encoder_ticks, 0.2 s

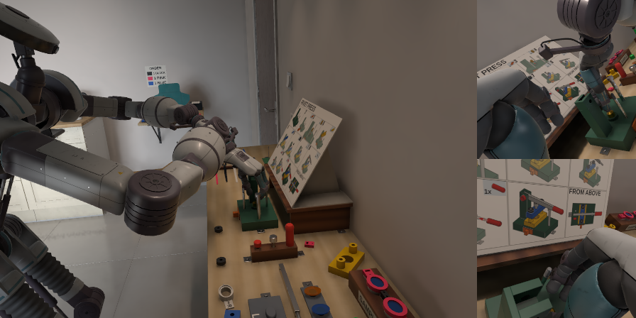R joints 91 24 -76 101 33 -106 116, 760 2 92, 12 13 -98, 69 -72 -1, 25, tips 22 36 153, 33 81 155, 9 81 154. L joints 67 73 -52 122 74 -24 3, 671 220 177, 36 -34 -87, -64 59 -49, 54, tips 22 -21 153, 34 -95 155, 9 -95 154. Torso joints 471. Base. Camera 627 -1089 580, 7 95 -31, 99 -10 -6
3089,2316,1178,3200,2422,838,3364,25,22,36,153,33,81,155,9,81,154,2810,2883,1461,3434,2886,1779,2077,54,22,-21,153,34,-95,155,9,-95,154,471,0,0,2048

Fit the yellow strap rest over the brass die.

3112,2316,1186,3209,2446,819,3359,24,22,35,153,33,80,155,9,81,154,2808,2882,1460,3434,2885,1780,2076,54,22,-21,153,34,-96,155,9,-95,154,472,0,0,2048
